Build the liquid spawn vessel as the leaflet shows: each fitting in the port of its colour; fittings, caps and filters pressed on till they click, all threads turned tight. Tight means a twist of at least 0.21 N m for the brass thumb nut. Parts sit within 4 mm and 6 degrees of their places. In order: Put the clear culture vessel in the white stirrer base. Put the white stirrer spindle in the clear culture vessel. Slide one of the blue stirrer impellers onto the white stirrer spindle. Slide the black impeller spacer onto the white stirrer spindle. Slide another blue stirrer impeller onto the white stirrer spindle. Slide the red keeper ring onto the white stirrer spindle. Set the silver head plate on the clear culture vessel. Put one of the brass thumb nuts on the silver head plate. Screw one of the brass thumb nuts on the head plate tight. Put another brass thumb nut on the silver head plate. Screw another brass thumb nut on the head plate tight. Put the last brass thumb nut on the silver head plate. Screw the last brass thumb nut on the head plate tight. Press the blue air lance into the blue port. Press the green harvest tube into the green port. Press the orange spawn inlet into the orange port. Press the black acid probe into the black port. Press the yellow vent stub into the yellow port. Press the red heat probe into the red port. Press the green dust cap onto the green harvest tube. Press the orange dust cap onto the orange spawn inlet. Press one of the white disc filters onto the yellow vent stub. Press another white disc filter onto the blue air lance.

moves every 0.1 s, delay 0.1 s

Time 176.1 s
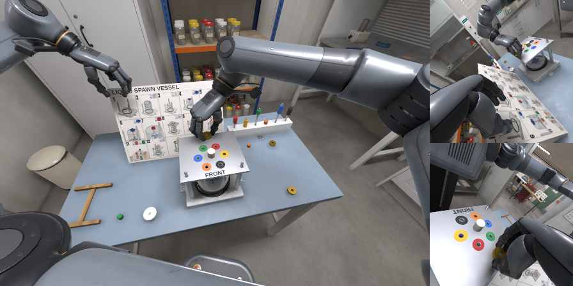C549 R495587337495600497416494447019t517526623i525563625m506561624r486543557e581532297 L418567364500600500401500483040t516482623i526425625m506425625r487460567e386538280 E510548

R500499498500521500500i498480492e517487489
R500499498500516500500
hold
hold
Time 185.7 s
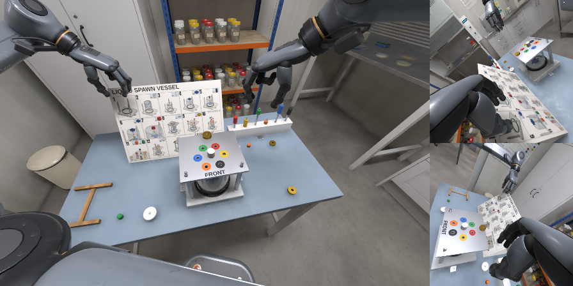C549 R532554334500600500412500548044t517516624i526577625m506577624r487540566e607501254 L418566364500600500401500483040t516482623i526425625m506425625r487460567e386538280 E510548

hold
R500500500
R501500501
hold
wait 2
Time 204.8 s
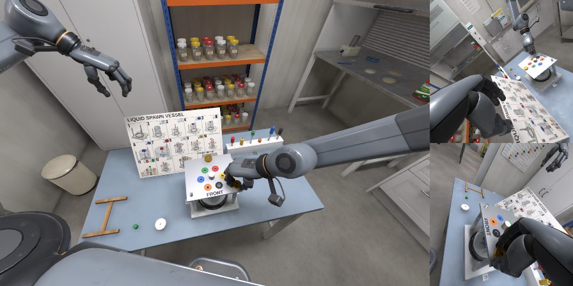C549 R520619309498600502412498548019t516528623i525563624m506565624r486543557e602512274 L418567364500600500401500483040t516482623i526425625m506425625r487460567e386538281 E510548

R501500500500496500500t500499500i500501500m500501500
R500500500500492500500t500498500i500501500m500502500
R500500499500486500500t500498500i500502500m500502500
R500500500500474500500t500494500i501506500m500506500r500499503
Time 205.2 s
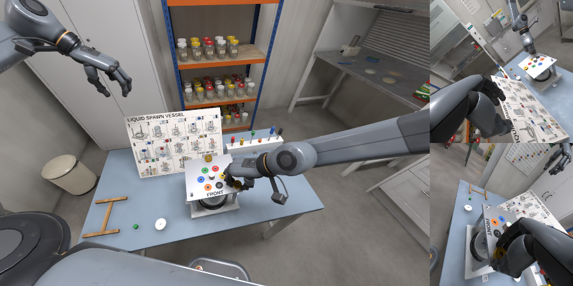C549 R520619309499600502408498539025t517525624i525565624m506567624r486543557e607518273 L418567364500600500401500483040t516482623i526425625m506425625r487460567e386538281 E510548

R501500500500462501500m500504500r500498506
R502500501500455502500i500504500r500497507
R501500500500449501500t500499500i500502500r500499505e490526522
R499500500500444501500t500501500r500500504
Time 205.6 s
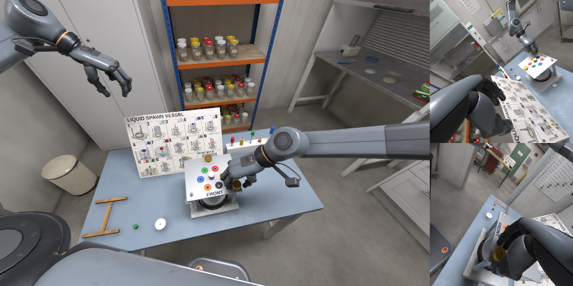C549 R521619309497600501402498481035t517520624i526571624m506572624r487540563e610535277 L418566364500600500401500483040t516482623i526425625m506425625r487460567e385538281 E510548

R499499500500443501500
R500500500500443500500r500500502
R501501501500443500500e456501532
R501500501500443500500
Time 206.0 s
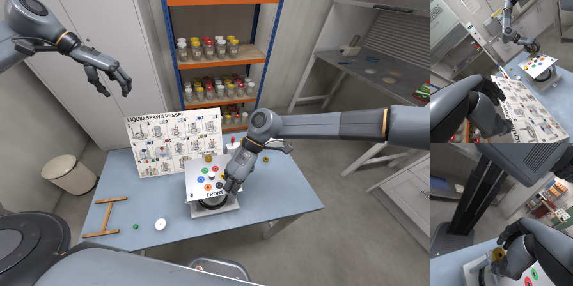C549 R521619309496600498460497408034t517521624i526572624m506572624r487540566e595539291 L418567364500600500401500483040t516482623i526425625m506425625r487460567e386538280 E510548

R500500501500443499500
R500500501501443498500
R500500501501442499500
R500500501501442499500
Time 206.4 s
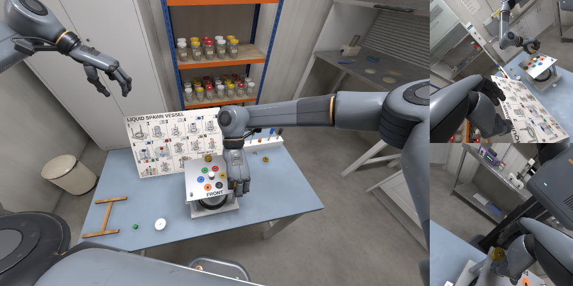C549 R521618309499600496534497406034t517521624i526572624m506572624r487540567e578538299 L418566364500600500401500483040t516482623i526425625m506425625r487460567e386538280 E510548

R500501501501442499500e466483505
R500501500501443499500
R501500500502443499500
R501500501502442499500
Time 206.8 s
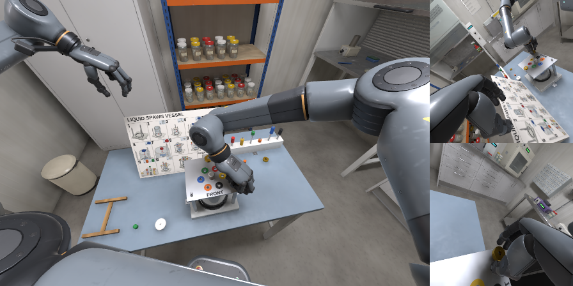C549 R521619310503600497593497465034t517521624i526572624m506572624r487540567e567530300 L418567364500600500401500483040t516482623i526425625m506425625r487460567e386538280 E510548

R500500500501443499500
R500500500500443500500e500472490
R500499500500443500500
R500499499500444500500
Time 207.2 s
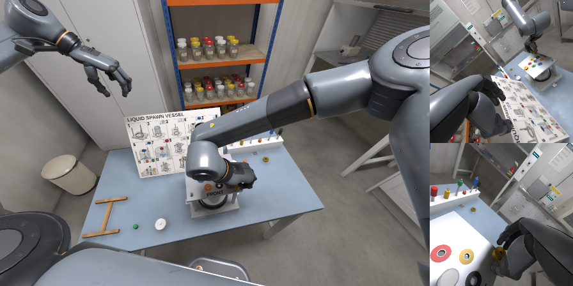C549 R521619311504600502587496549034t517521624i526572624m506572624r487540567e567519296 L418567364500600500401500483040t516482623i526425625m506425625r487460567e386538281 E510548

R500500499500444501500
R500500499501444501500
R501500499501444501500e537480475
R501500499500444501500
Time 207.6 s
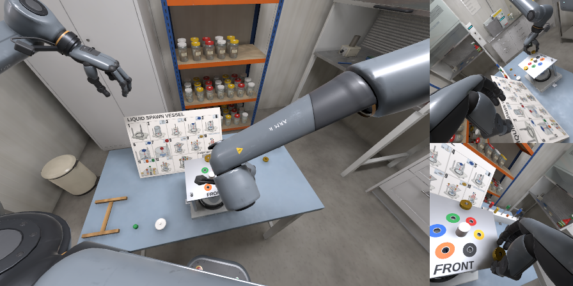C549 R520619310501600505520495598034t517521624i526572624m506572624r487540567e581510287 L418566364500600500401500483040t516482623i526425625m506425625r487460567e386538281 E510548

R501499499500444501500e537484468
R501499499500455501500
R501499499500477501500
hold
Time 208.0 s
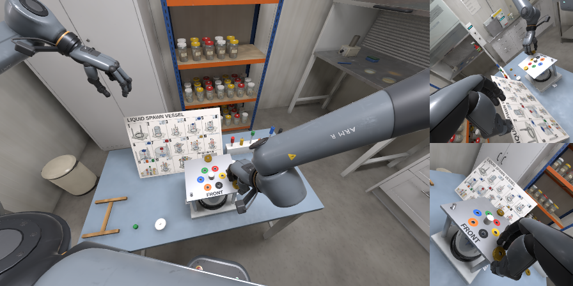C549 R520619310497600505449494586034t517521624i526572624m506572624r487540567e591505278 L418567364500600500401500483040t516482623i526425625m506425625r487460567e386538281 E510548

hold
hold
hold
R501500500500500500500
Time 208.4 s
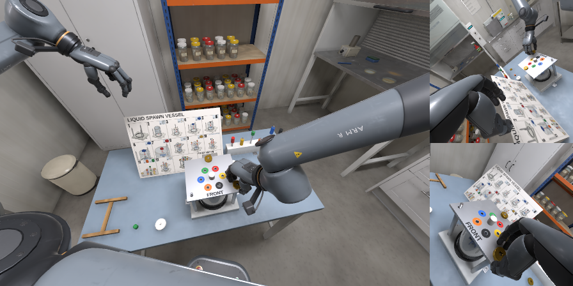C549 R520619309497600505448494585034t517521624i526572624m506572624r487540567e592505277 L418567364500600500401500483040t516482623i526425625m506425625r487460567e386538280 E510548

R501501501
hold
hold
hold
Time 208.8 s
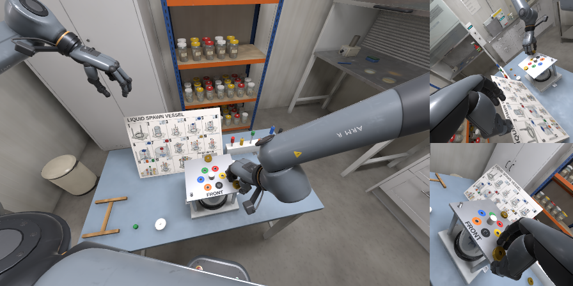C549 R520619310497600505448494585034t517521624i526572624m506572624r487540567e591505277 L418567364500600500401500483040t516482623i526425625m506425625r487460567e386538280 E510548

hold
Rt500505500i500496500m500496500
hold
R500499499t500505500i500496500m500496500
Rt500499500i500496500m500496500
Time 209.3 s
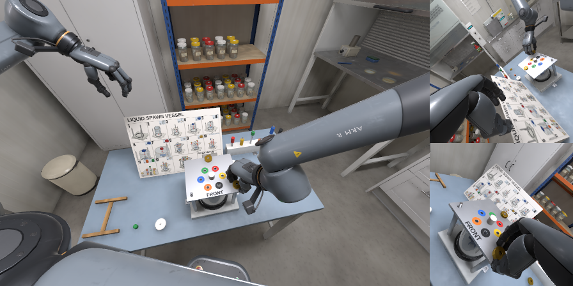C549 R520619310497600505448495585026t517525624i525568624m506568624r487540567e591505277 L418567364500600500401500483040t516482623i526425625m506425625r487460567e386538280 E510548

Rt500499500i500496500m500496500
R500500499500501500500i500496500m500496500
Rt500501500i500501500m500501500
Rt501514497i500495499m500495498r500500499
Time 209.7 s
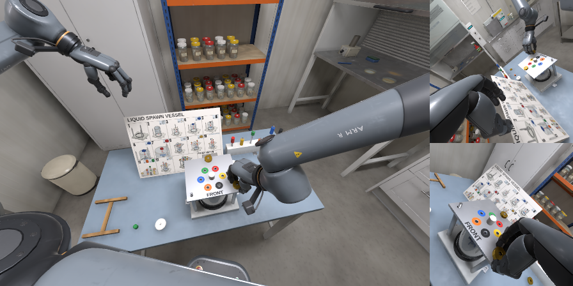C549 R520619309497600505449494586025t517524624i525566625m506565625r487540567e592505277 L418567364500600500401500483040t516482623i526425625m506425625r487460567e386538280 E510548

R501500499t502526492i499489496m500489495r500500497
R501500500500501500500t504532487i499484494m500485493
R500500500500505500500t504530488i499484494m500485493r500500497
R500499500500509500500t504530488i499483494m500484493r500500497
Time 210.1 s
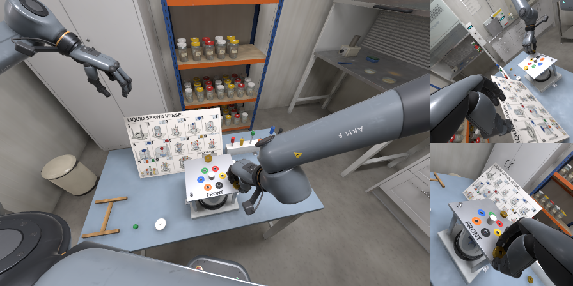C549 R520619309497600505451495587020t516529623i525565624m506564624r487540563e592506278 L418567364500600500401500483040t516482623i526425625m506425625r487460567e386538281 E510548

R499499500500519500500r500500497
R499500501500529500500t504524492i499486496m500488495r500500497e485509516
R500500501500541499500t504523493m500489496r500500497
R500500502500551499500t504526491i499485496m500487495
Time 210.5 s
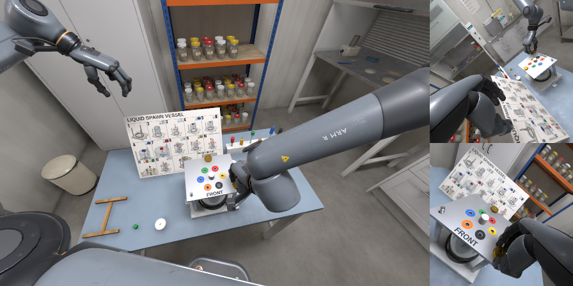C549 R520618310499600505502495600020t517528623i525565624m506564624r487540559e585509285 L418566364500600500401500483040t516482623i526425625m506425625r487460567e386538281 E510548

R500500502501554499500t504529489i499483495m500486495r500501498e460519529
R500500502501555499500t504531487i499483494m500486494
R500500502500555499500r500501499
R501500502500554499500r500501499
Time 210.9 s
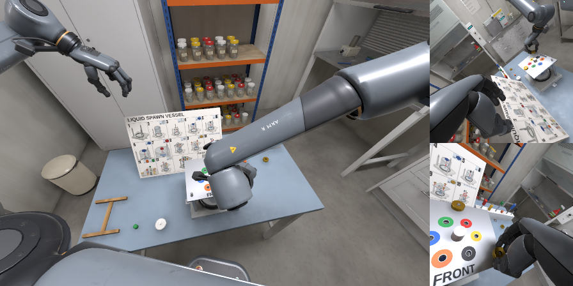C549 R520619310503600504568495573020t516528623i525565624m506564624r487541558e571519295 L418567364500600500401500483040t516482623i526425625m506425625r487460567e386538281 E510548

R501500502500555499500e482523512
R501500502500555499500
R502500502500555499500
R502500501500555500500
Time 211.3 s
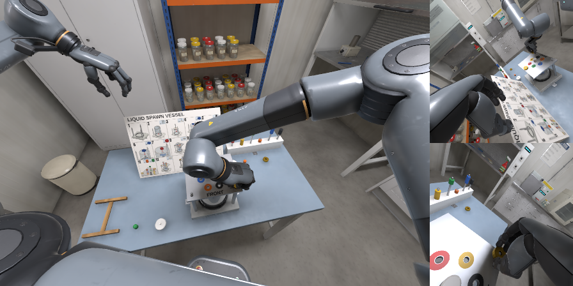C549 R521619310506600500600494499020t516528623i525565624m506564624r487542557e566530300 L418567364500600500401500483040t516482623i526425625m506425625r487460567e386538280 E510548

R502500501500555500500
R502500500500555500500
R502500499500555500500
R502500499500555500500e529512495
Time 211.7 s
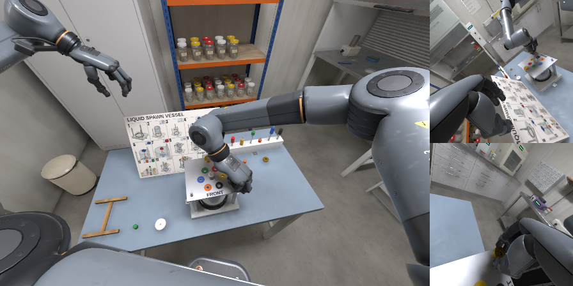C549 R521619310503600496566495425019t516528623i525565624m506563624r487542557e572539300 L418567364500600500401500483040t516482623i526425625m506425625r487460567e386538280 E510548

R502500499500555500500
R502500498500555500500
R501499498500555500500
R501499497500555500500
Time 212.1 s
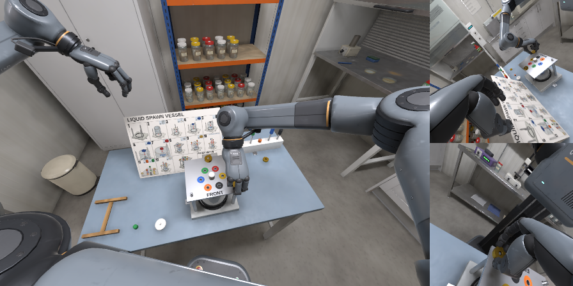C549 R521619310500600495489495401020t516528623i525564624m506563624r487542557e588543295 L418567364500600500401500483040t516482623i526425625m506425625r487460567e386538280 E510548

R501500497500556500500e545499473
R500500497500555500500
R500499497500555500500
R500499497500555500500t506532488r500501499
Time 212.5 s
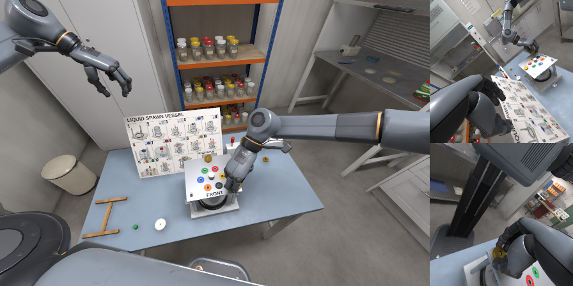C549 R521619309496600497413495451020t515528623i525564624m506564624r487542557e606542283 L418567364500600500401500483040t516482623i526425625m506425625r487460567e386538280 E510548

R499500497500556500500
R499500497501553500500
R499499498501545500500
R499500498501536500500e494463492
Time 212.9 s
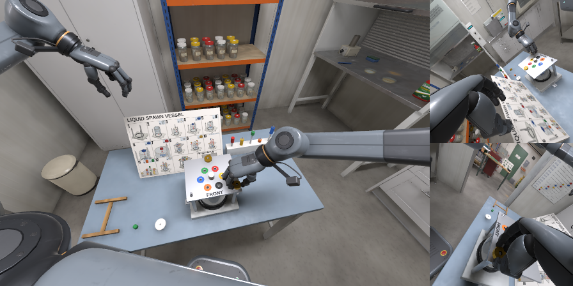C549 R521619310495600500401495515020t516528623i525565624m506564624r486543556e615533271 L418567364500600500401500483040t516482623i526425625m506425625r487460567e386538281 E510548

R499500498501531500500
R500500498501524500500
R500500499501512500500
hold
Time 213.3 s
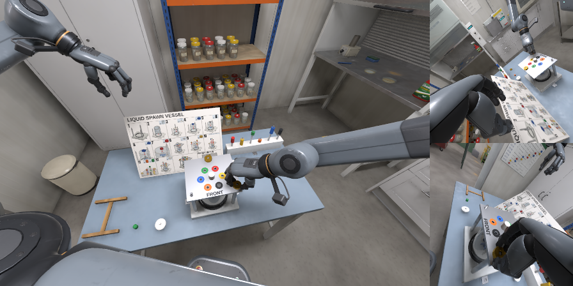C549 R521619309495600502413494548020t516528623i525564624m506563624r486543556e607516272 L418567364500600500401500483040t516482623i526425625m506425625r487460567e386538280 E510548

hold
R500500499501498500500t505526491i499487495m500489495
R500500499501497500500t502510498i500495499m500495499
R500499499500497500500t500499500i500499500m500501500
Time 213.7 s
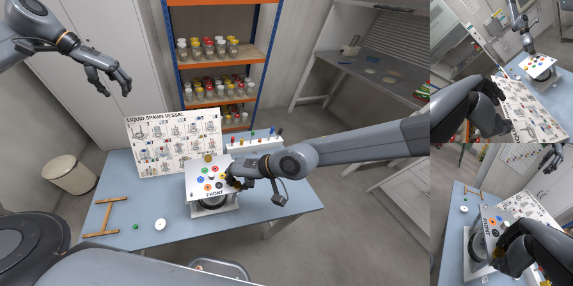C549 R521619309495600503411494546021t517527623i525566625m506564624r486543556e607517272 L418567364500600500401500483040t516482623i526425625m506425625r487460567e386538280 E510548

R500500499500496500500t499499500i500501500
R500500498500493500500t499499500i500501500m500502500
R500500499500487500500t500498500i500502500m500502500
R500500499500475501500t500495500i500504500m500505500r500499501
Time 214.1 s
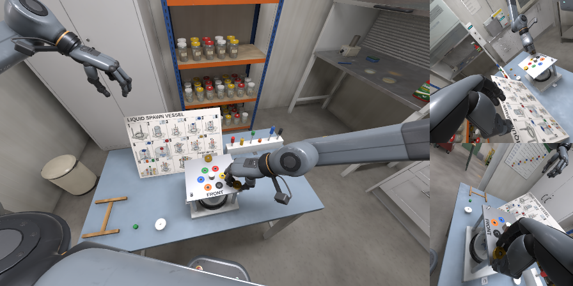C549 R521619309495600502407495536025t516525623i525567625m506567625r486543556e612524271 L418567364500600500401500483040t516482623i526425625m506425625r487460567e386538280 E510548

R501500500500466501500t500495500i500505500m500506500r500499505
R502500501501461501500t500497500m500505500r500498507
R500500501501452501500t501500500m500502500r500498507
R499500500500445501500r500499505
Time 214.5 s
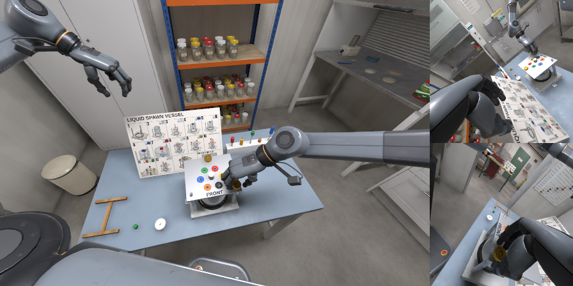C549 R521619309495600499403494477035t516521623i526572625m506572625r487541563e613541275 L418566364500600500401500483040t516482623i526425625m506425625r487460567e385538281 E510548

R499500501500443500500r500500504
R499500501500444500500r500500502
R500500501500442500500
R500500501501442500500e453496531
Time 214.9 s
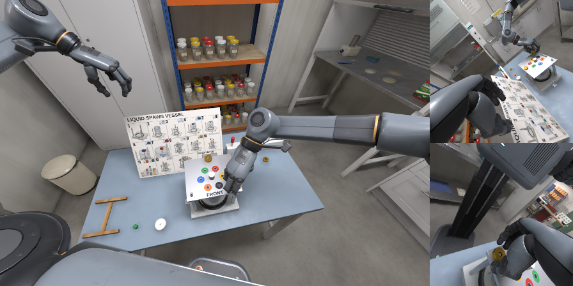C549 R521619309496600495454493411034t517521623i526572625m506572625r487540566e598546290 L418567364500600500401500483040t516482623i526425625m506425625r487460567e386538280 E510548

R500500500501443499500
R500500500501443499500
R500500501502442499500
R500500502502442499500
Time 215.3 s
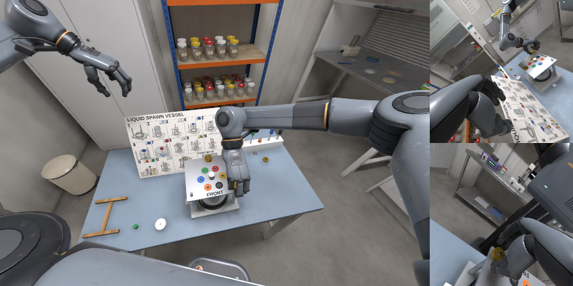C549 R521619309500600494538494407034t517521623i526572625m506572625r487540566e579543299 L418567364500600500401500483040t516482623i526425625m506425625r487460567e386538280 E510548

R501501501502442499500e465482507
R501501501502443499500e467469502
R501500501501443499500
R500499500501443500500e484471495
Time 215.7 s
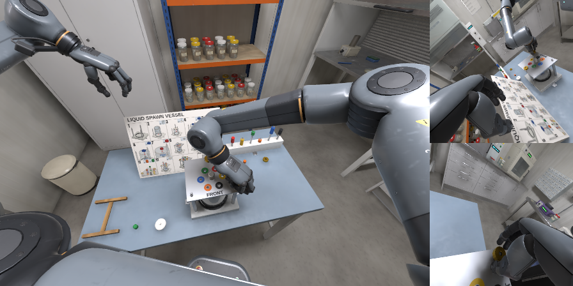C549 R521619310505600498595495469034t517521623i526572625m506572625r487540566e567533300 L418567364500600500401500483040t516482623i526425625m506425625r487460567e386538280 E510548

R500499500501443500500
R501500500500444500500
R500500499500443500500
R500500499500444501500
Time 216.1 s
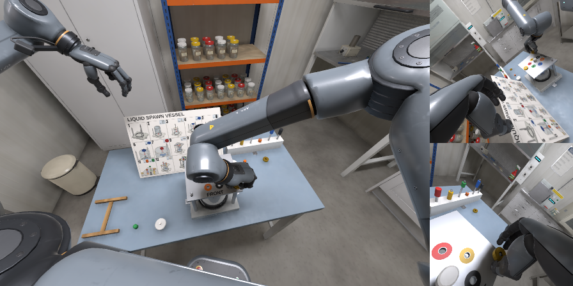C549 R521619310505600503585495553034t517521623i526572625m506572625r487540566e567521297 L418566364500600500401500483040t516482623i526425625m506425625r487460567e386538281 E510548

R501499499500444501500e522474483
R501499499500444500500
R500499498500443500500
R500500498500443501500
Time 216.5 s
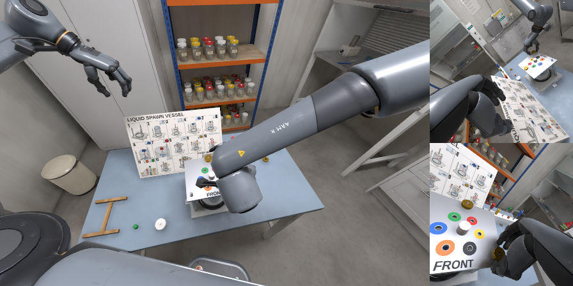C549 R520619310501600505515494599034t517521623i526572625m506572625r487540566e579511288 L418567364500600500401500483040t516482623i526425625m506425625r487460567e386538281 E510548

R501500499500444501500
R502499499500450501500
R501499499500470501500
hold
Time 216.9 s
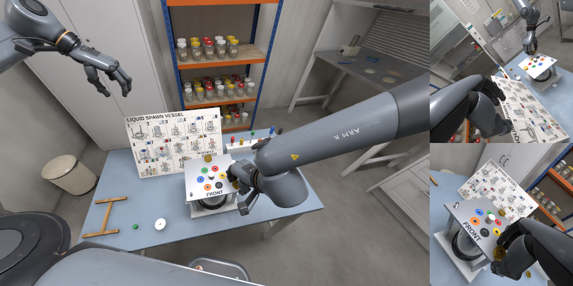C549 R520619309497600505448494585034t517521623i526572625m506572625r487540566e592506277 L418566364500600500401500483040t516482623i526425625m506425625r487460567e385538281 E510548

hold
R500500502
Rt500503500i500496500m500497500
Rt500505500i500495500m500495500
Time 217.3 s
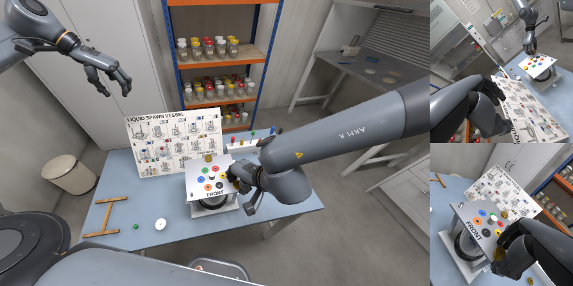C549 R520619309497600505448494585031t517523623i526570625m506571625r487540566e593506277 L418567364500600500401500483040t516482623i526425625m506425625r487460567e386538280 E510548

Ri499495500m500495500
Rt500504500i499495500m500495500
Rt500504500i500499500m500495500
R500500500t500501500m500500499
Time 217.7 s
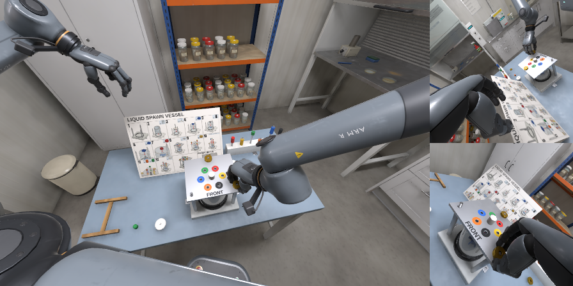C549 R520619309497600505448494585024t517526624i525567625m506566625r487540566e593506277 L418567364500600500401500483040t516482623i526425625m506425625r487460567e386538280 E510548

Rt501512497i499493498m500495498r500500499
Rt502523492i499486496m500489495r500500497
hold
R500500500500501500500t502522493i499486496m500488496r500500497
R500500500500502500500r500500497
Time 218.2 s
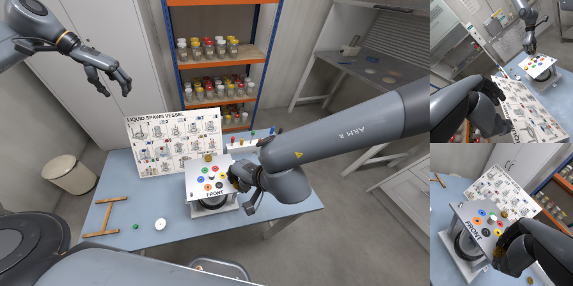C549 R520619309497600505449494586020t517529623i525565625m506565624r487540563e593506277 L418567364500600500401500483040t516482623i526425625m506425625r487460567e386538281 E510548

R500500500500505500500t503523492
R500500500500510500500t503524492r500500497
R500500500500520500500t504525491m500488495
R500500501500530500500i499486496r500501497
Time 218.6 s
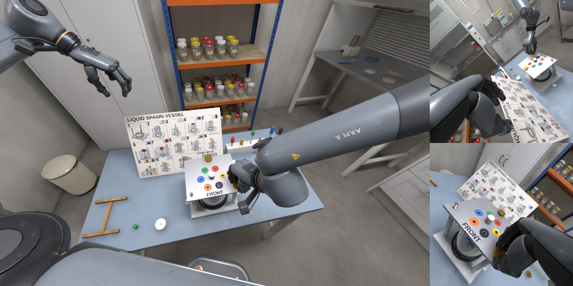C549 R520619310498600506470494595020t517529623i525565625m506565624r487541559e591508280 L418566364500600500401500483040t516482623i526425625m506425625r487460567e386538281 E510548

R500500502500542499500t504527490i499485495m500487494e473513526
R500500502500551499500t504530488i499483494m500485494r500501498
R500501502500554499500t504531487r500501499
R501500502500555499500r500501499e464523524
